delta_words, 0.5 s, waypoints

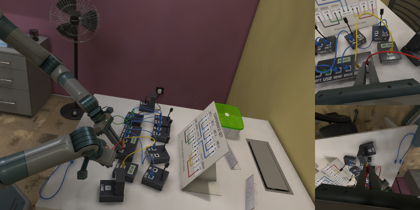R -84 722 748, 19 82 55, -95 0 33, 11. L -57 880 1042, 62 78 -12, -18 0 -98, 10. Base. Camera 949, 8 51 86, 99 -15 0

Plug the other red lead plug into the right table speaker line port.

R right 0 close 11 L down 10 tipleft 1 close 10 B500500500
